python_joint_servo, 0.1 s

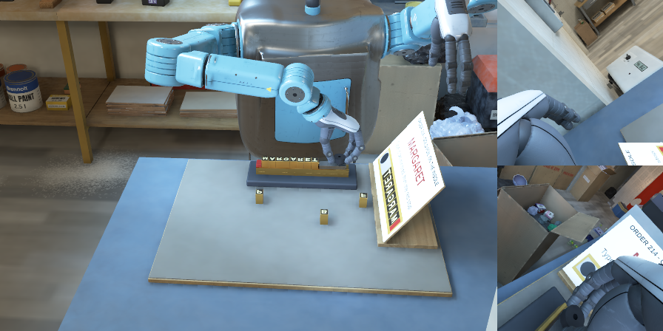R joints 120 28 -101 107 115 -48 -21, 448 10 72, 0 0 -100, -5 100 0, 19, tips 14 29 124, 24 64 125, 6 63 125. L joints 142 21 -92 60 92 -89 40, 627 148 347, 0 0 -100, -100 0 0, 96, tips 15 12 123, 21 -106 124, 4 -106 125. Torso joints 187. Camera 1634 -278 816, -84 6 -53, 9 100 -3
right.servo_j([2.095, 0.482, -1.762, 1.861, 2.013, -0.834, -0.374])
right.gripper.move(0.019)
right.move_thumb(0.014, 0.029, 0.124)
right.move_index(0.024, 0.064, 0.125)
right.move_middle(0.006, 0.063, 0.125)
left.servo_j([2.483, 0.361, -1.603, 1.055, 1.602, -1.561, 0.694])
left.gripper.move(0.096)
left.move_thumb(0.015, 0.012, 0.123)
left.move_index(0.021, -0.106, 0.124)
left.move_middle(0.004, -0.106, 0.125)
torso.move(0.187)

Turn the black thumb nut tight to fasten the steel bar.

right.servo_j([2.294, 0.469, -1.954, 2.005, 1.785, -0.632, 0.189])
right.gripper.move(0.005)
right.move_thumb(0.017, 0.045, 0.120)
right.move_index(0.022, 0.055, 0.123)
right.move_middle(0.006, 0.058, 0.122)
left.servo_j([2.487, 0.359, -1.602, 1.049, 1.603, -1.564, 0.691])
torso.move(0.185)
